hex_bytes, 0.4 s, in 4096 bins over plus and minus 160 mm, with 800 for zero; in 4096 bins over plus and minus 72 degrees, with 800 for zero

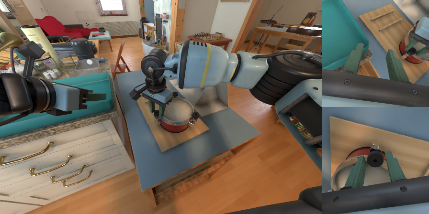R -17 337 321, 0 100 0, -80 0 60, 37. L -206 207 272, 26 58 77, 95 0 -32, 43. Base. Head -8 44. Camera 455, 0 69 72, 100 0 0

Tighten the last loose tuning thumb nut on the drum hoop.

8008017FC8018015CEFFF8008008008008008009B2800800800800800
